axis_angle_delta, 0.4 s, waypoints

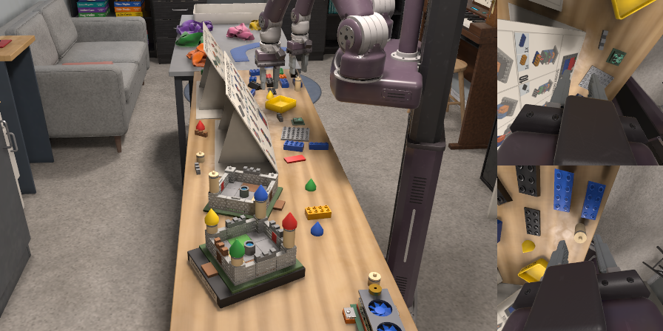R 359 -494 91, 0 0 -100, -70 -71 0, 48. L 383 -103 157, 0 1 -100, -89 -46 0, 34. Base. Camera -36 1538 770, 25 -84 -48, -96 -29 0

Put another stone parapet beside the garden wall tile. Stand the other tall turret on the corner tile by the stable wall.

right position: 0.0 0.0 0.0; rotation: 1.00 0.07 -0.04 0.1
left position: -2.5 -6.7 -10.4; rotation: -0.11 -0.02 0.99 2.9
base: 0.0 0.0 0.0
